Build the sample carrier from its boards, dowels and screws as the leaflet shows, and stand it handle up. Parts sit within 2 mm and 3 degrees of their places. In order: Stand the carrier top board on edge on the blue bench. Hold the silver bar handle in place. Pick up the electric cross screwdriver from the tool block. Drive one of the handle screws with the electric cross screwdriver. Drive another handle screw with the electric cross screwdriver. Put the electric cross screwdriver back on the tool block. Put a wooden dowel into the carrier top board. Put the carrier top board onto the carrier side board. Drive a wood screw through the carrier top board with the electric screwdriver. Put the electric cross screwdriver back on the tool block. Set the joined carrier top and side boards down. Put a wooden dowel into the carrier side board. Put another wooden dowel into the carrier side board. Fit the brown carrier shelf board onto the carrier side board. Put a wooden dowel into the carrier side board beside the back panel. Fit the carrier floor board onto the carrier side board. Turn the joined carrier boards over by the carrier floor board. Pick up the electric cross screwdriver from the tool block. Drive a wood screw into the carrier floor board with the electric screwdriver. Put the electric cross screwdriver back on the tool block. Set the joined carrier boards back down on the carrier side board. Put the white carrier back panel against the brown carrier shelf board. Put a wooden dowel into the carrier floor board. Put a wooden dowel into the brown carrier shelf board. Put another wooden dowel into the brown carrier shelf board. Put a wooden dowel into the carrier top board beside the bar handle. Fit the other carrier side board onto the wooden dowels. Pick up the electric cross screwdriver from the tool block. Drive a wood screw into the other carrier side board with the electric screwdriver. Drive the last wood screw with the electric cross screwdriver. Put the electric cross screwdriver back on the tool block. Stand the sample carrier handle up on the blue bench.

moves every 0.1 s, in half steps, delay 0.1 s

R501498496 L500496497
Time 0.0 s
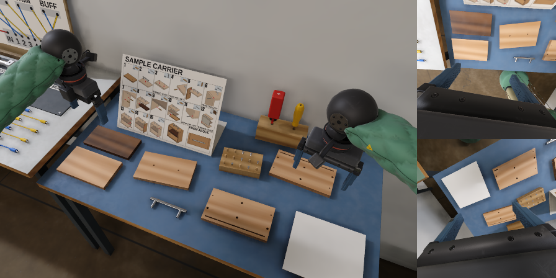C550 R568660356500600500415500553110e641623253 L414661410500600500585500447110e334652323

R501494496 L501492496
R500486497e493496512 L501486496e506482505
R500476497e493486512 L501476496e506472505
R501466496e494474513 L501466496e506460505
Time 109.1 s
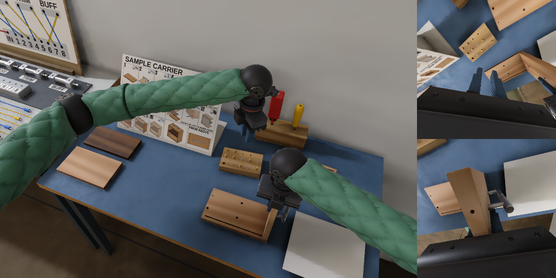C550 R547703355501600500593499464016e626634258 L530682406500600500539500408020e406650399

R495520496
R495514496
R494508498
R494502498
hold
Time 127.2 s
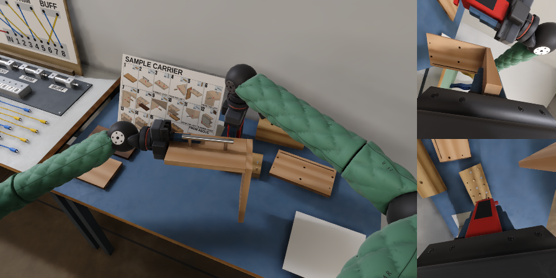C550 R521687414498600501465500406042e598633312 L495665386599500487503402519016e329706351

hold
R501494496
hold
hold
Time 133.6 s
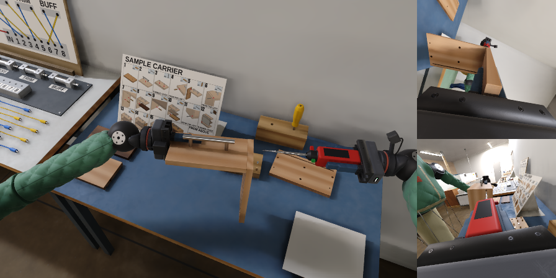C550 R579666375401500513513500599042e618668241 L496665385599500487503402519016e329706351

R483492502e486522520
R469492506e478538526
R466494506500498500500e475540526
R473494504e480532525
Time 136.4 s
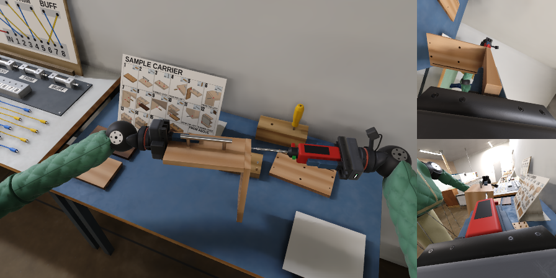C550 R566665377401501513513500599042e613678244 L494665386599500488503402519016e328706351

R470496501
R470494501
R470494501
R470496501
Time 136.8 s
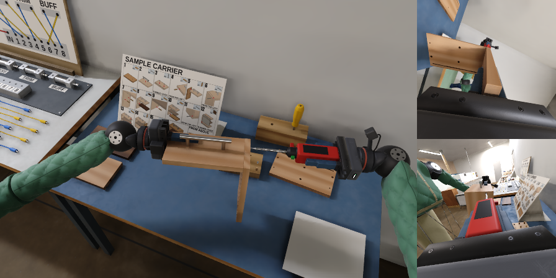C550 R565665377401501513513500599042e612678244 L494665386599500488503402519016e327706351

R469496500
R469496500
hold
R467496502
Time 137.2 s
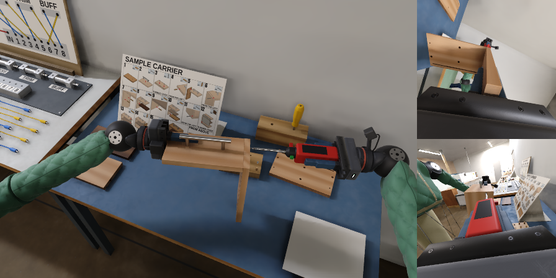C550 R565665377401501513513500599042e612678244 L494665386599500488503402520016e327706351

hold
hold
R469494500
R467494502
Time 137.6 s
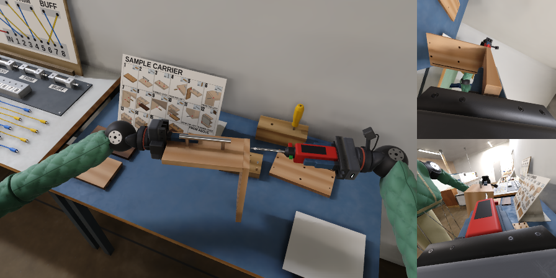C550 R564666377401501513513500599042e612678244 L494665386599501488503402520016e327706351

hold
R467496502
hold
R467494499
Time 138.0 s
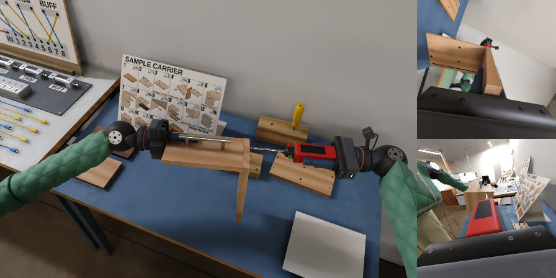C550 R564666378401501513513499599042e612678244 L493665386599501488503402520016e327706351

R467494499
hold
R467496502 L519492493499500494500
hold
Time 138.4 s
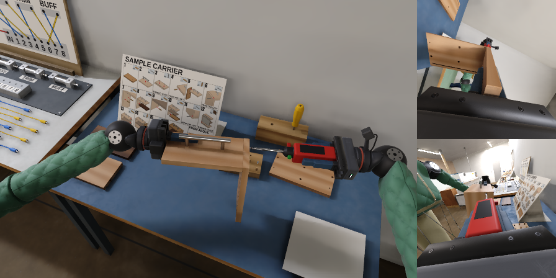C550 R563665377401501513513499599042e612679244 L493665386599500488503402520016e327706350

R467496502
L518492494
R466494500
hold
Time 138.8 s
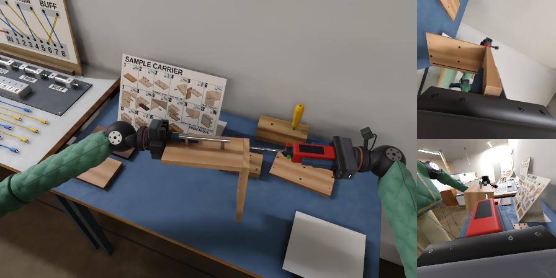C550 R563666378401501513513499599042e612679244 L493665386599500488503402520016e327706350

hold
R469496500
R469496500
R466496500
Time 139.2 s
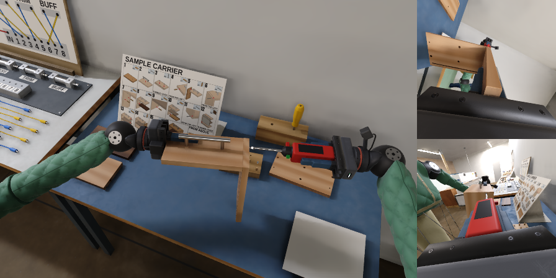C550 R562665378401501513513499599042e612679244 L493665386599500488503402520016e327706350

hold
hold
R469496500
R469496500
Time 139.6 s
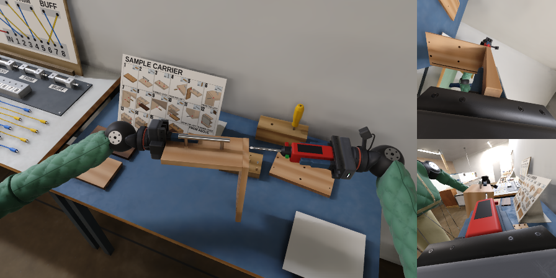C550 R562665378401501514514499599042e612679244 L493665386599500488503402520016e327706350

R467496499
R467496499
hold
R467496502
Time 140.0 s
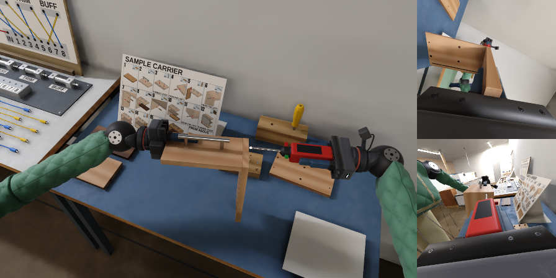C550 R561665378401501514514499599042e612679244 L493665386599500487503402520016e327706350

hold
hold
R467496499
hold
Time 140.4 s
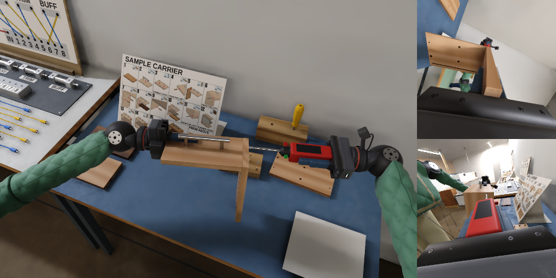C550 R561666378401501513513499599042e612679244 L493665386599500488503402521016e327706350

hold
hold
hold
hold
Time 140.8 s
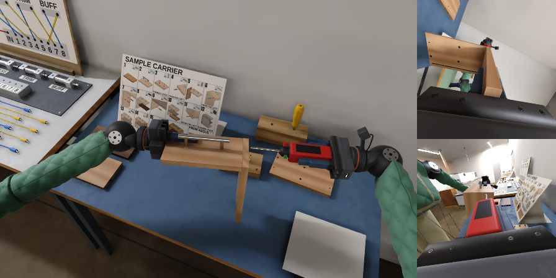C550 R561665378401501514514498599042e612679244 L493665386599500488503402521016e327706350

hold
R469496500
hold
R466494500
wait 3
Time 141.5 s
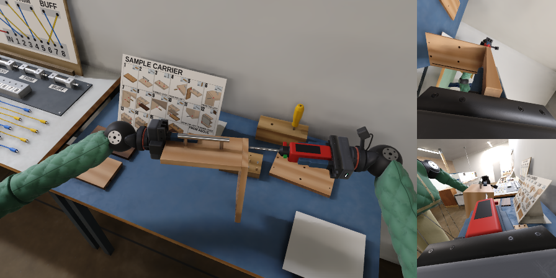C550 R561665378401501514514498599042e612679244 L493665386599500488503402521016e327706350

hold
R477496499
R486496498
R495496496
R507496495
R519496495
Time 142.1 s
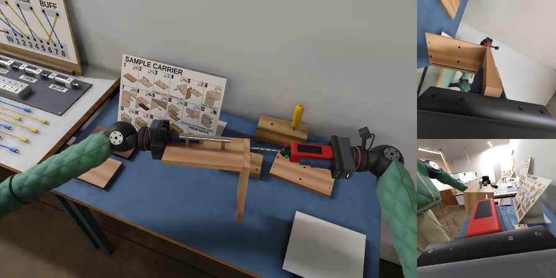C550 R562665378401501513513498599042e612679244 L494665385599500487503402521016e328706351

R529494493
R522494495
R508494496
hold
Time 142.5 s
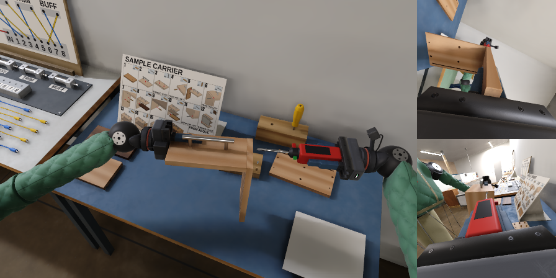C550 R567666377401500512512500599042e612678244 L496665385599500488502402519016e329707351

hold
R508498496516496493500 L499470492522504502500
R518500494534492484500 L503446484548510508500
R503500497549488476500 L504428483559512510500
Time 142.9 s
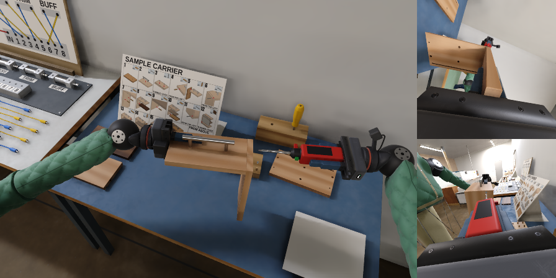C550 R569666376401504510509488599042e612678245 L496660384599508485508400502016e329701358

R477502499556484471500 L505430481559512510500
R462500505557482469500e488502545 L503432481558512509500
R463500510557482469500e489500548 L501436483558514509500
R466500516558478471500e485502555 L501440480558518509500
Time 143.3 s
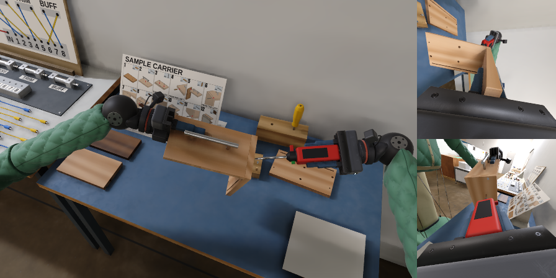C550 R564667378403523503491450586042e611678251 L498648381595526484518411458016e333687371

R471504520556476471500 L503448481556520511500
R477502528553474471500 L504458483554522511500
R478502536553470471500 L504462483555524509500
R481500541550468471500 L501470483553526508500
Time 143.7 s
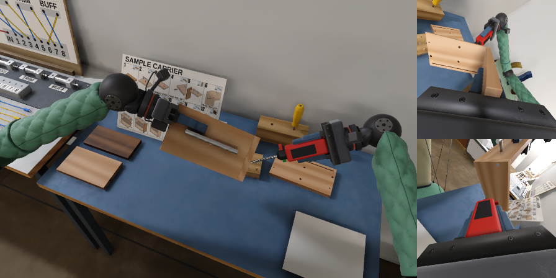C550 R560669383408540499468428561042e609678259 L499641378589542484518434427016e337677381

R481500544550466471500 L500478482554530511500
R484500547548464470500 L498484483552532512500
R488500552547460469500 L500488482551534514500
R492500556543458471500e488452583 L500494484549534513500
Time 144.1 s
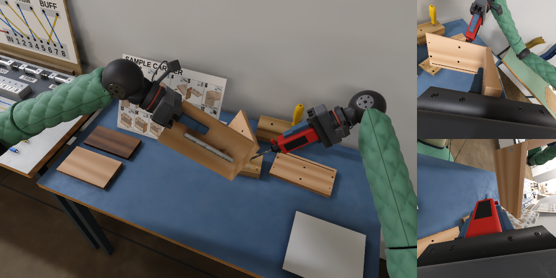C550 R557670394422562493438423516042e604675277 L499638374579559485502472404016e344662391

R493500562543456471500e493436580 L501498483549538513500
R499500564540456471500e489436579 L498504483547540513500
R497500566538454470500e487430581 L498508483544542513500
R499500572537452468500e479432587 L498514483544544513500
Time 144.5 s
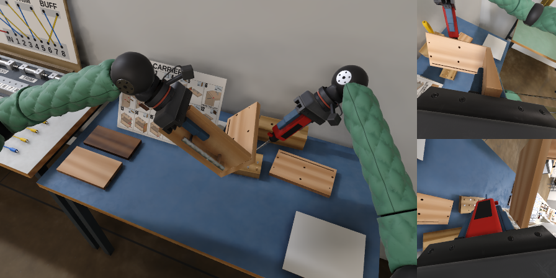C550 R556672406437577491426436478042e604665287 L500640372568571486479501402016e349655395

R504498579534452469500e467440590 L500518482541546513500
R506498586530450467500e452446598 L498522483538546516500
R508496593528448466500e445444600 L498528483538548516500
R510498594525448466500e441444596 L500532484535550514500
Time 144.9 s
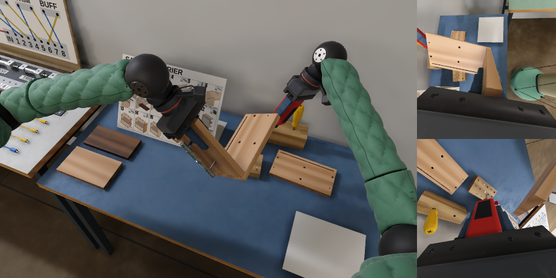C550 R558673426462592491432466435042e597649307 L500647368552585487442524422016e358647400

R513498600524446465500e432440600 L498540483534552515500
R514496602521446463500e425438596 L497546485531552516500
R513500600519448464500e422444591 L498552483528554516500
R510518584516456472500e427466572 L498560483526556516500
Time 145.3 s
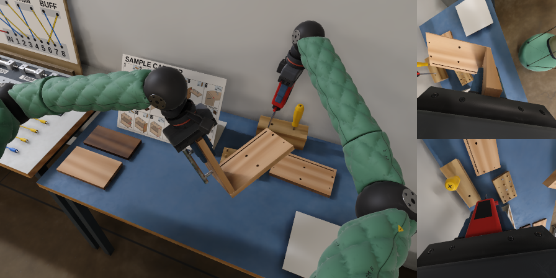C550 R561673447489599496458491410042e585637324 L501658365535593489414527457016e366644402

R509536557512470479500e442490551 L501566483523554516500
R507530529507484488500e459500534 L501576483522556518500
R502510507 L501578483519556518500
L501582483517558517500
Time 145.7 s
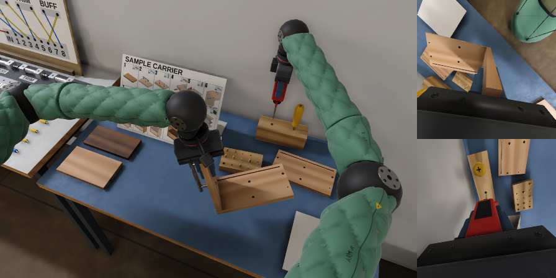C550 R563679456499600500470499404042e580636329 L501675363517598492401517498016e374644402

L501580483517556517500e547500500
L500574487514546514500e543500499
L499568492511536512500e535512495
L497560495506522505500e518526491
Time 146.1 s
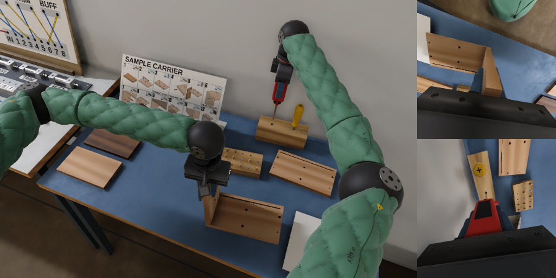C550 R563679455499600500470500405042e580636329 L501692360502600498406502533016e382645403

L497548497503510500500
L497524497
hold
hold
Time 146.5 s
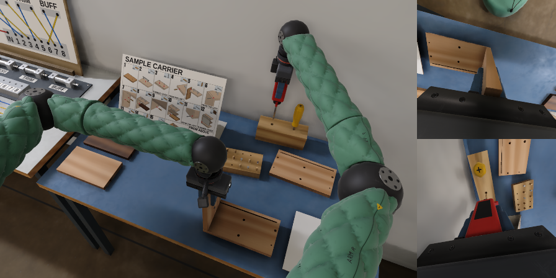C550 R562679455499600500470499405042e580636329 L501700360501600499407501538016e382649402

L500492497501500498500
hold
R498498499 L500494497501500498500
R498512499
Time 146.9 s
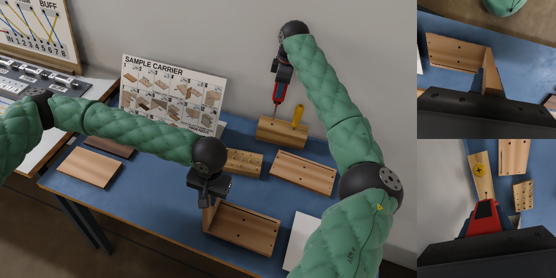C550 R563680455499600500470500405042e580636329 L501699360500600499407501538016e382649402

R498526499 L498494499501500498500
R498530499 L498492499
R498526499501500498500
R497532497
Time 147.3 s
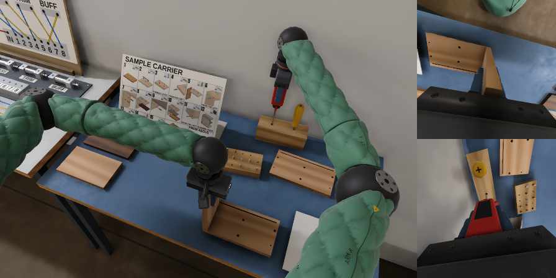C550 R563685456499600500470499405042e580638329 L501700360500600500407500538016e383648402

R497544495
R498556496
R498558499
R498542499
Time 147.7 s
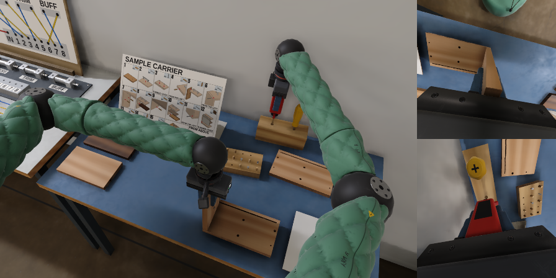C550 R563698456499600500470500405042e578645328 L501699360500600500407500538016e383648402

R497524497500500500514
R497504497
hold
R497496497
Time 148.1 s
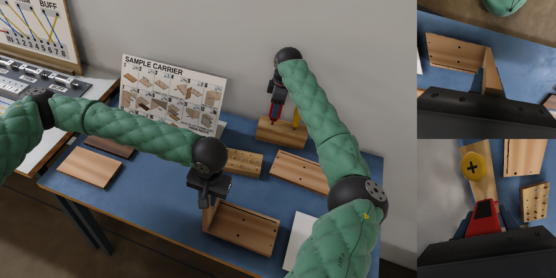C550 R563701455499600500470500405056e578647328 L501699360500600500407500538016e383648402

hold
hold
hold
L501502498501500498500
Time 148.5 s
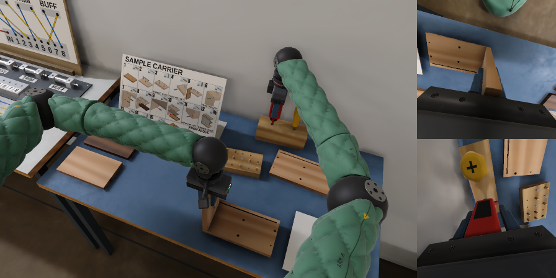C550 R563702456499600500470500405056e577647328 L501700360500600500407500538016e383648402

L501508498
L501510498
L500504500
hold
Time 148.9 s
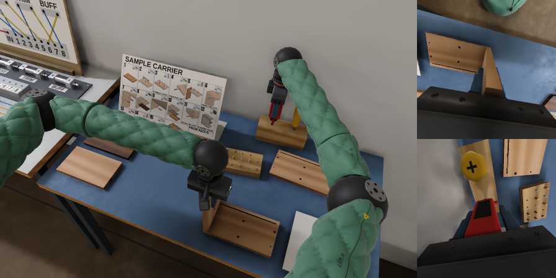C550 R563701456499600500470500405056e578647328 L501702360500600500407500538016e383650401

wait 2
L500496497
L500498497
hold
L498498499
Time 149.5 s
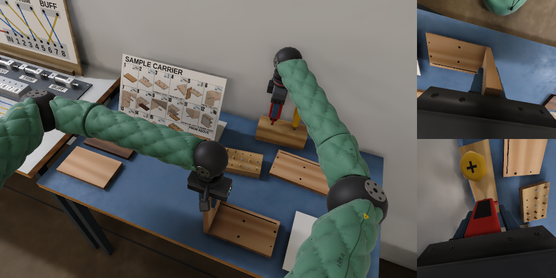C550 R563701455499600500470500405056e577647328 L501702360500600501407500538016e383650401

hold
hold
L498494499501500498500
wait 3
L497492497
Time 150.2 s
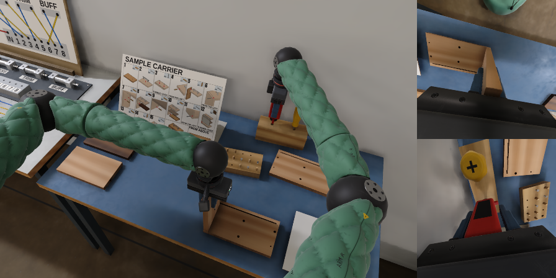C550 R563702456499600500470500405056e577647328 L501703360500600501407500538016e383650401

hold
hold
hold
R498452499 L500500497500500500514
R500406497 L500502497499500502500
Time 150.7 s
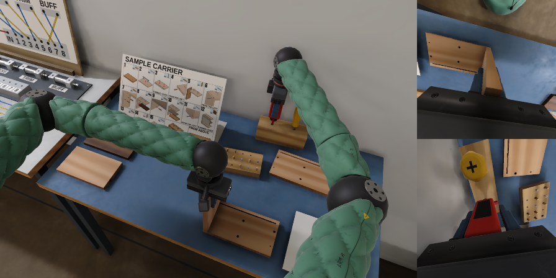C550 R563701455499600500470500405056e578646328 L501702360500600501407500538016e383650401

R500380497 L500500497
R495392491500498500462
R479402472500492500500e506464505
R458420447500486500500e523480485 L498494499
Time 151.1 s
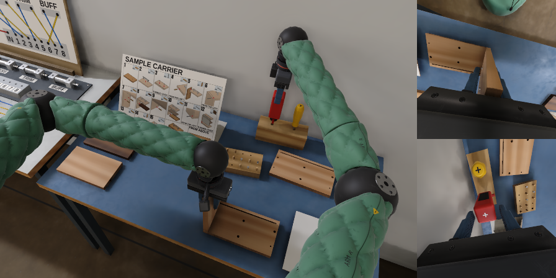C550 R562679455499600501471500404056e582637328 L501703360500600500407500538030e383650401

R444444427500480500500e529500475 L498466499
R436468418498476499500e526514472 L498434499
R434504416497476500500e522528471 L500414500
R434534419497476500500e517540470 L498410499
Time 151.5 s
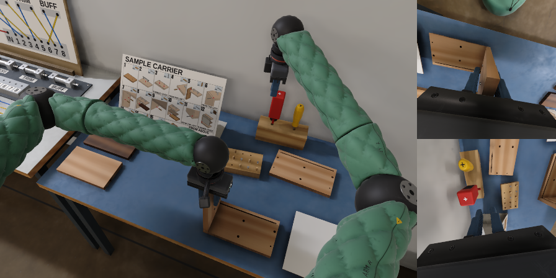C550 R553669442500600501483501401018e588637321 L501696360500600500407500538030e384647402

R442560429499480502500e512546473 L498410499
R446576434500482500500e506554474 L497408503
R456584443500484500500e502556476 L488408514
R457590449499484502500e498556477 L480400525
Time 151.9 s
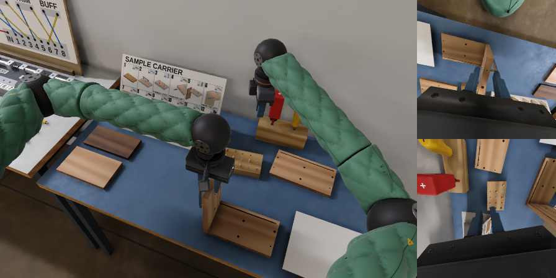C550 R540682426500600501499501400018e594648311 L501676361500600500407500538030e385634405

R462594452497486500500e494552482 L472396534
R463596456498488499500e493552484 L473404532e471436504
R467598462500490500500e490550484 L481440520497500500500e478452505
R471598466500490500500 L492474506
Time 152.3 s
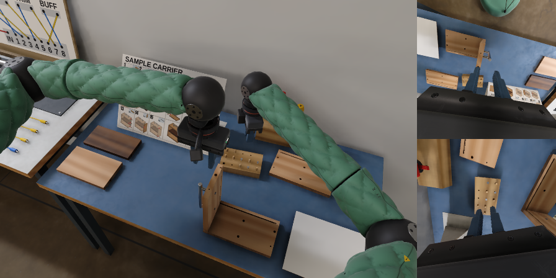C550 R533702416500600500509500400018e595658306 L496656367500600500407500538030e379622407

R481590473
R489576485500496500500
R495544493
hold
